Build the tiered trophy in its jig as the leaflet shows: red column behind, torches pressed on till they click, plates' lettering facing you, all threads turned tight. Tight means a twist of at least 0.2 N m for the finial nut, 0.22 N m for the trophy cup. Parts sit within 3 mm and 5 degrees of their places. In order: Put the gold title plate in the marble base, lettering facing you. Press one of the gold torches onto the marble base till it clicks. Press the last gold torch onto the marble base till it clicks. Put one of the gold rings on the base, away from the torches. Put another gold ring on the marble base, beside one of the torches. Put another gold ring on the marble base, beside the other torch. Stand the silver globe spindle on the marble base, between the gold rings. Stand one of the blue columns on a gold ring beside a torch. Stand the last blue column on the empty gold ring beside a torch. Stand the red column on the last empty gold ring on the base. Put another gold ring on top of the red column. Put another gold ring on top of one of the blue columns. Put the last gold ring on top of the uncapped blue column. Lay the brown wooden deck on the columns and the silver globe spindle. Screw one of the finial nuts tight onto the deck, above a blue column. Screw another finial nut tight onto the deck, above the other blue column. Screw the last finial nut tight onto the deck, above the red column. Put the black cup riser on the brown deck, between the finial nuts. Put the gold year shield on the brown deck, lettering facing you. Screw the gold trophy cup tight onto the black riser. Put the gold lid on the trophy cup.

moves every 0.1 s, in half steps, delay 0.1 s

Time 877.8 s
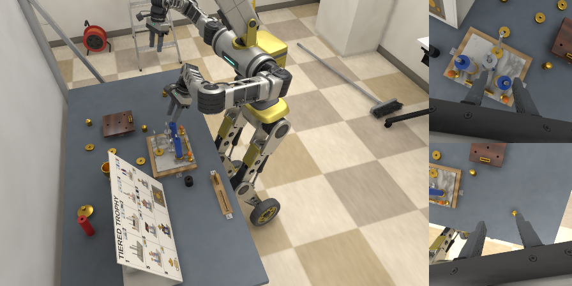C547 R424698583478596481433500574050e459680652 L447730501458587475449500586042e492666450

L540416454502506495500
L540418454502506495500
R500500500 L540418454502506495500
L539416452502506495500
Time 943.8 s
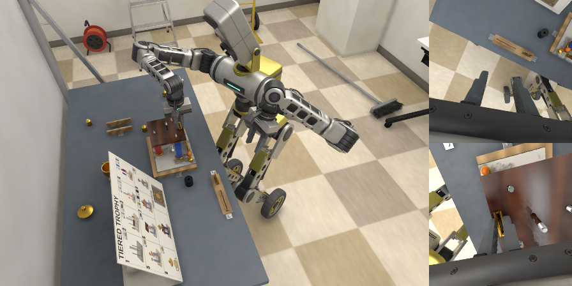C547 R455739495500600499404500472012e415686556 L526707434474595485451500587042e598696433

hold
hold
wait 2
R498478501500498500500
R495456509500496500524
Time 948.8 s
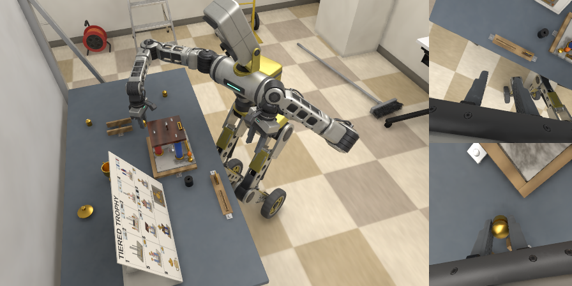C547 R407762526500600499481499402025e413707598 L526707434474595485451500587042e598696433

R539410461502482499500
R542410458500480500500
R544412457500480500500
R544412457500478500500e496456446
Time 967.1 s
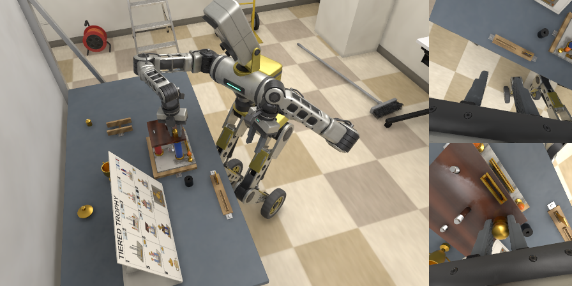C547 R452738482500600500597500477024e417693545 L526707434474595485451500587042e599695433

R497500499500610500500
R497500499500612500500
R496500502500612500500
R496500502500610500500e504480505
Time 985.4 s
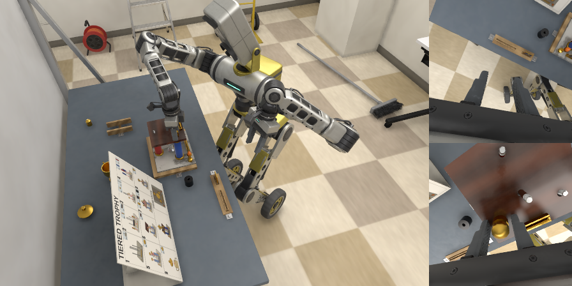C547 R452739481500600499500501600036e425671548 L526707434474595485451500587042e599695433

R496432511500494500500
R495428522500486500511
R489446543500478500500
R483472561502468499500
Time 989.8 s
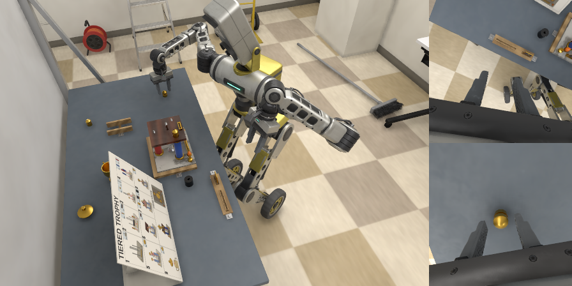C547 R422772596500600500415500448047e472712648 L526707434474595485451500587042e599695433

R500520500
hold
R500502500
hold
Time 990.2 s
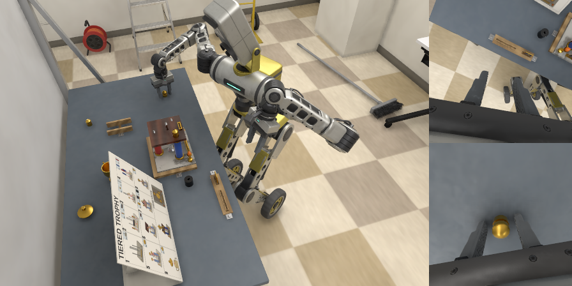C547 R422777596500600500415500448047e472713647 L526707434474595485451500587042e599695433

R500500500500500500460
R500500500500500500460
R500500500500500500465
hold
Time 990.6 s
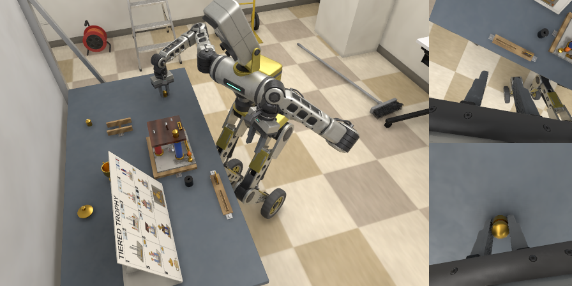C547 R422777596500600500415500448025e472713647 L526707434474595485451500587042e599695433

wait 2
R500476500
R502448495
R507432472500490500500
R512426450500478500500e457504489
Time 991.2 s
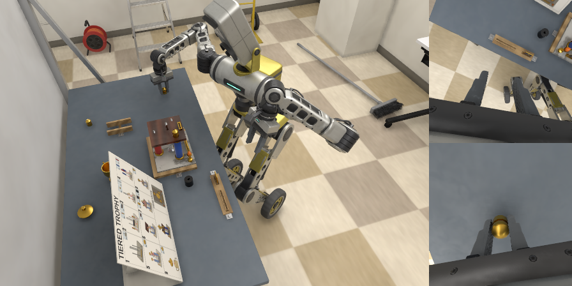C547 R422769595500600500415500447025e472713648 L526707434474595485451500587042e599695433

R516428432500470500500
R521432419499466498500
R523436414501466497500
R520436413500466500500
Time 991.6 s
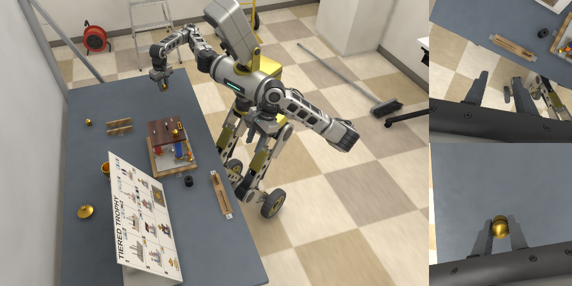C547 R426754579500600500429500429025e459712644 L526707434474595485451500587042e599695433

R520438413500464500500
R522442412499462498500
R523446409499462498500
R523452409500462500500
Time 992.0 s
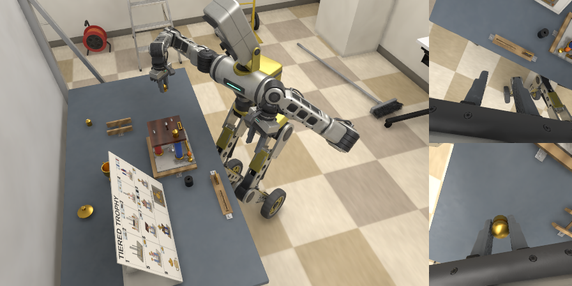C547 R431739558500600500455500411025e429708625 L526707434474595485451500587042e599695433

R523460409500464500500
R523470409499464498500
R523484409497462499500e452476396
R523494409498462501500e463480396
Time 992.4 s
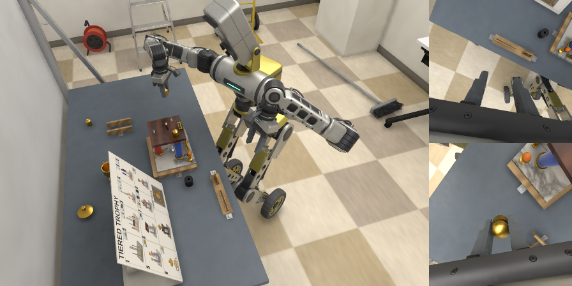C547 R436732540500600501478501402025e417704607 L526707434474595485451500587042e599695433

R521496410498462501500e474480395
R523496409500462500500e483472404
R523492409500462500500e492466409
R520492413498464501500e502460417
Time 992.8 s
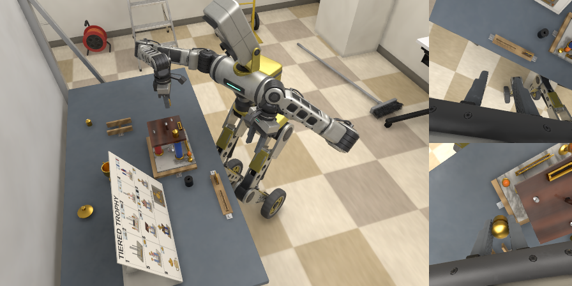C547 R441731518500600501511501401025e410697579 L526707434474595485451500587042e599695433

R516504428497470499500e505476436
R512516447497478499500
R507522472498488501500
R502520490500496500500
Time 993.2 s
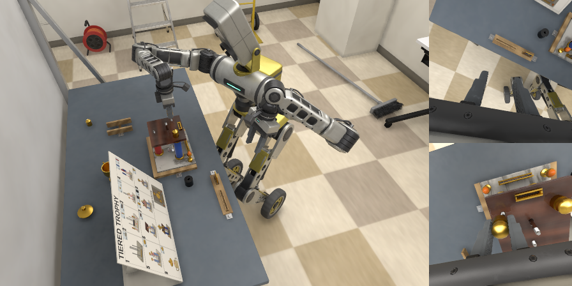C547 R444733506500600500527500404025e411694568 L526707434474595485451500587042e599695433

R500512500
hold
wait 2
R500502500
R502504499
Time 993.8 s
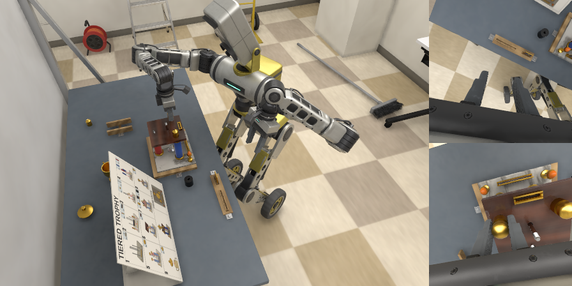C547 R444735506500600500528500404025e410696567 L526707434474595485451500587042e599695433

R502508499
R500510500
R500508500
R500508500
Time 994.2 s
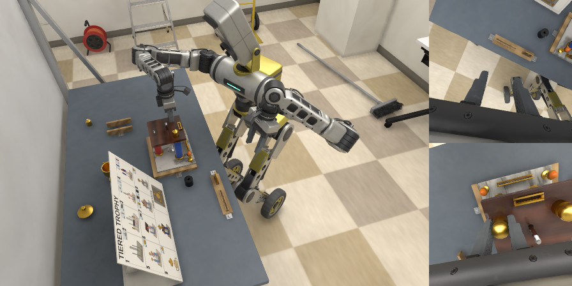C547 R444737505500600500528500404025e410696567 L526707434474595485451500587042e599695433

R500506500
hold
hold
R500502500498522501500
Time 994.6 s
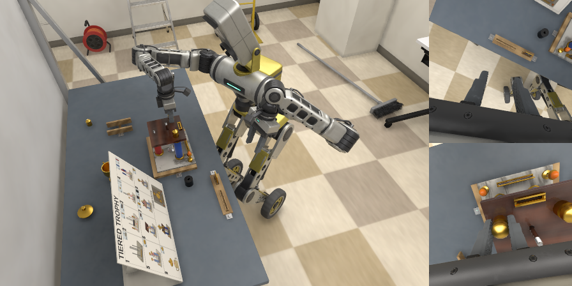C547 R444738505500600500528500404025e410697567 L526707434474595485451500587042e599695433

R499502498498550501500
R499502498500578500500
R499502498500600500500e503484505
R499502498498610501500
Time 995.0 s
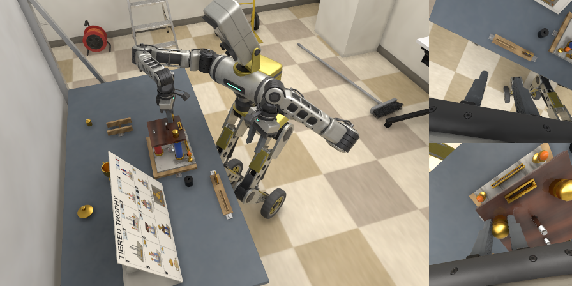C547 R444738506500600500484500401025e410696568 L526707434474595485451500587042e599695433

R499502498498612501500
R499502498500610500500
R499502498500610500500e503484505
R496502497498612501500
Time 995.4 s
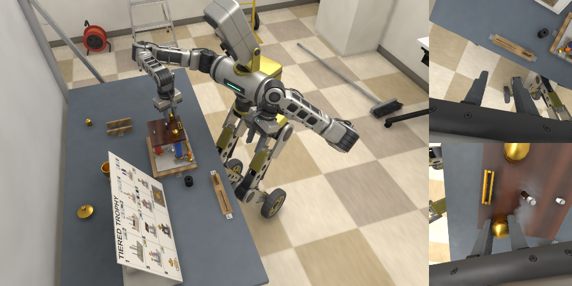C547 R444738506500600500416500445025e411693568 L526707434474595485451500587042e598696433

R496502497498612501500
R496502497498612501500
R496502497498612501500e504484505
R496502497498612501500
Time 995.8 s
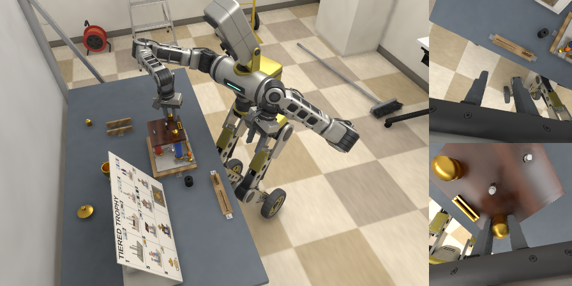C547 R445738506500600500403500526025e412690569 L526707434474595485451500587042e599695433

R497502499498612501500
R496502500498612501500e506484504
R496502500500610500500
R496502500500610500500
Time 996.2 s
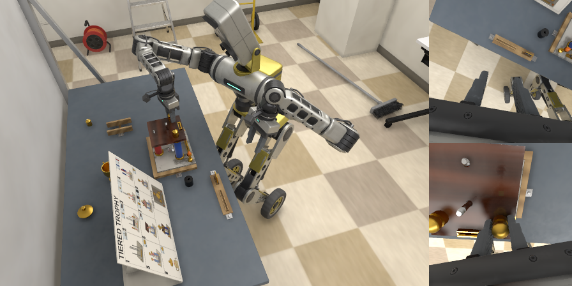C547 R445738506500600500463500593025e413686571 L526707434474595485451500587042e599695433

R496502500501612502500e507478505
R496502500501612502500
R496502500501608502500
R496502502500588500500
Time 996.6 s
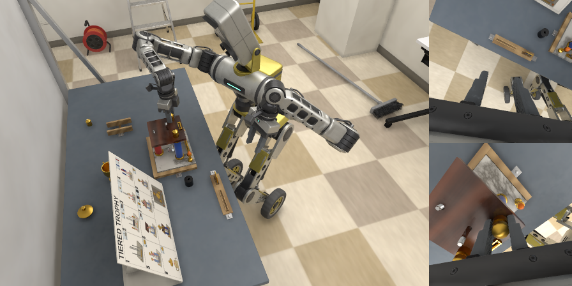C547 R445738505500600500535500594025e414683571 L526707434474595485451500587042e599695433

R496502502500564500500
R496502502501536502500
hold
hold
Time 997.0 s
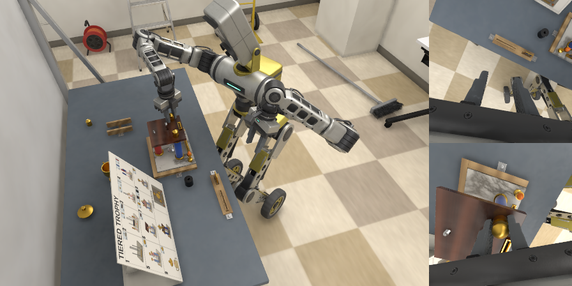C547 R445738505500600500568500573025e415681571 L526707434474595485451500587042e599695433

hold
R500500500500500500500
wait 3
R500500500500500500510
R500500500500500500509
hold
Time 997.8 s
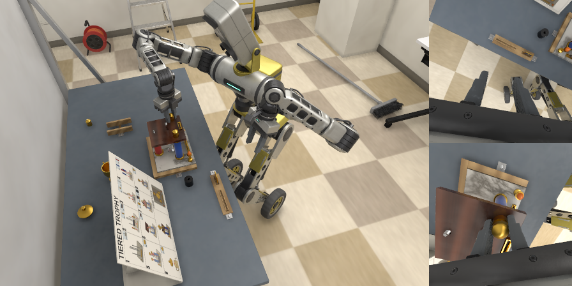C547 R445738505500600500569500573035e415681571 L526707434474595485451500587042e599695433

hold
R498500501500484500500
R498502501501444502500
R498502501501408502500
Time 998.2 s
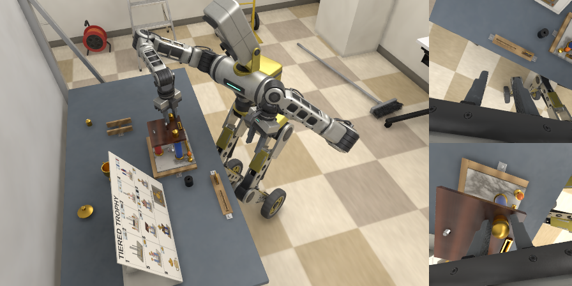C547 R444738506500600500561500580034e414682571 L526707434474595485451500587042e599695433

R500502500500394500500
R498500501500392500500e496514500
R500500500500390500500
R500500500500390500500
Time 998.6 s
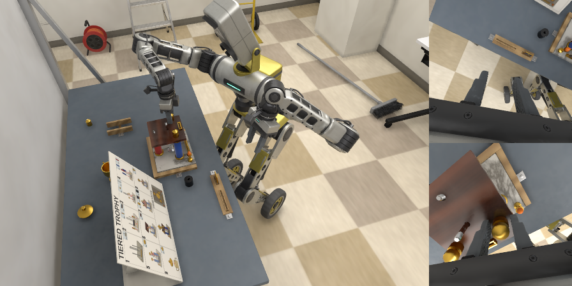C547 R444738506500600500496500600034e413685571 L526707434474595485451500587042e599696433

R500500500500390500500
R500500500500390500500e496510497
R500500500500390500500
R500500500500390500500
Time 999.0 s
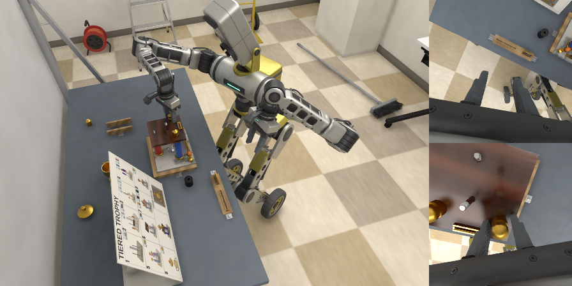C547 R444738506500600500423500564034e412688570 L526707434474595485451500587042e598695433

R500500500501388502500
R500500500501388502500
R500500500500390500500e497510499
R500500500500390500500
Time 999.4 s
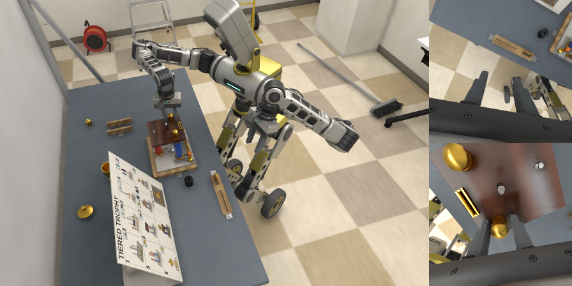C547 R444738506499600500401499485034e411692569 L526707434474595485451500587042e599695433

R500500500500390500500
R500500500502390499500
R500500500502390499500
R500500500500390500500e499506498
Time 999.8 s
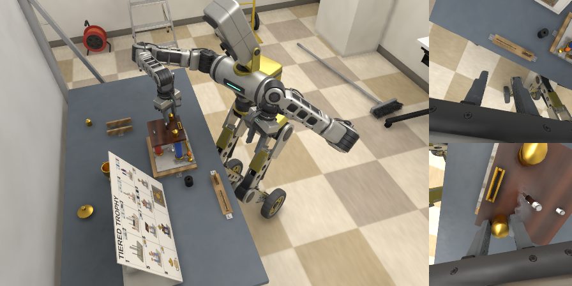C547 R444738506500600500453500412034e410696568 L526707434474595485451500587042e599695433

R500500500500390500500
R500500500500390500500
R500500500500390500500
R500500500500390500500
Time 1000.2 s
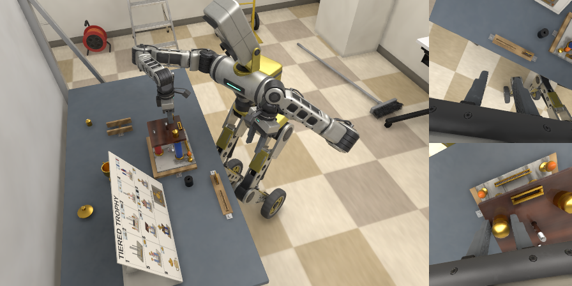C547 R444738506500600500524500403034e410697568 L526707434474595485451500587042e599695433

R500500500501390502500e499510494
R500500500501390502500
R500500500500390500500
R500500500500390500500e499508498
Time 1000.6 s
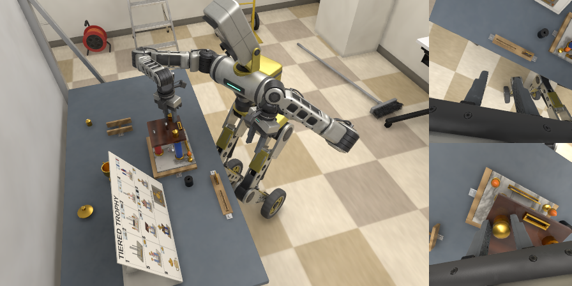C547 R444738506499600500588500453034e410700567 L526707434474595485451500587042e599695433

R500500500500392500500
R500500500500412500500
R500500500500454500500
R500500500501486502500
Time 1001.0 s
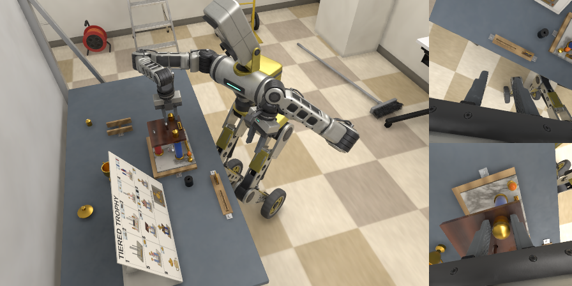C547 R444738506500600499595500531034e409703566 L526707434474595485451500587042e599695433

hold
R500500500500502500466
hold
R500500500500500500500
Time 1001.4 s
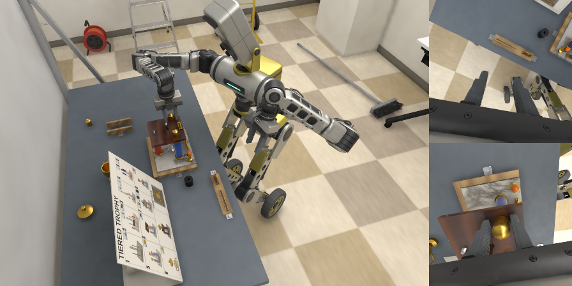C547 R444738506499600500594501533029e410703566 L526707434474595485451500587042e599695433

hold
R499500498500516500500
R499500498500556500500
R499500498500592500500
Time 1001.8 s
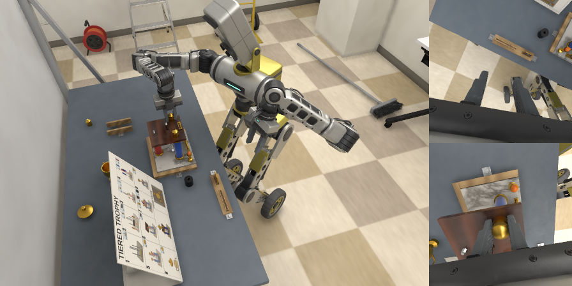C547 R444738506500600500596500529024e410703566 L526707434474595485451500587042e599695433

R499500498500608500500e501484506
R497500499500610500500
R497500499498612501500
R497500499498612501500
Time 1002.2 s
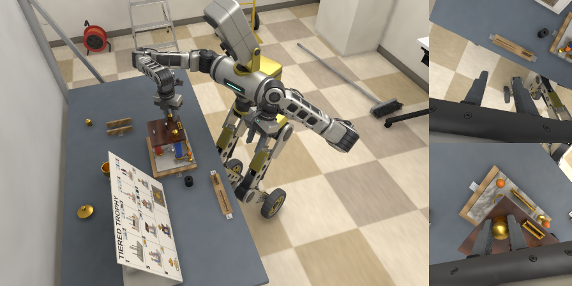C547 R445738506500600500590500456024e410700567 L526707434474595485451500587042e599696433

R497500499500612500500e501486506
R497500499498612501500
R496500500498612501500
R496500500498612501500e502486508
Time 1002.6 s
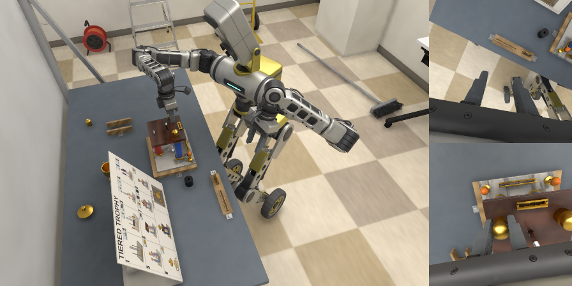C547 R445738506500600500528500404024e410697567 L526707434474595485451500587042e599695433

R496500500498614501500
R496500500498614501500
R496500502498612501500e503484507
R496500502498612501500
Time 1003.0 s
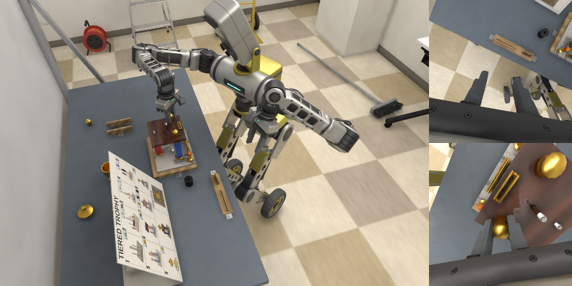C547 R445738505500600500439500421024e411694568 L526707434474595485451500587042e599695433

R496500502498612501500
R496500502498612501500e505482506
R497500504498612501500
R497500504500612500500
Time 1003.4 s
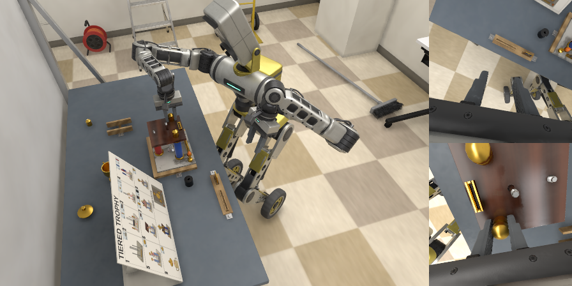C547 R444738505500600500400500492024e411691569 L526707434474595485451500587042e599696433

R497500504501612502500
R499500503501612502500
R499500503500612500500e505480506
R499500503500612500500
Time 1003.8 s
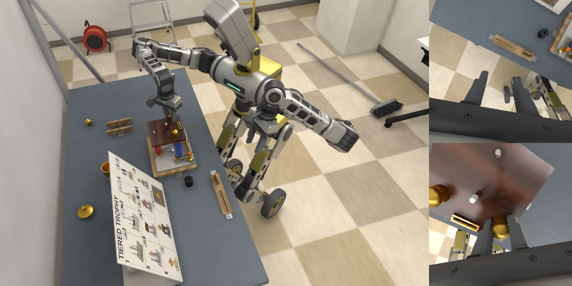C547 R444738505500600500421500561024e412689570 L526707434474595485451500587042e599696433

R499500503500612500500
R499500503500610500500
R501500502500610500500e508480503
R500500500500610500500
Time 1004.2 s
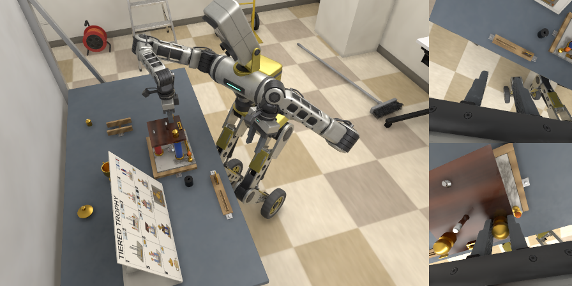C547 R444738505500600500493500600024e413685571 L526707434474595485451500587042e599695433

R500500500500606500500
R500500500500588500500
R500500500500548500500
hold
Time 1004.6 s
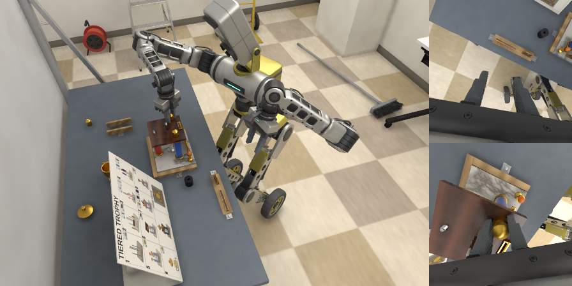C547 R444738506500600500567500574024e414682571 L526707434474595485451500587042e599696433

hold
R500500500500500500510
hold
hold
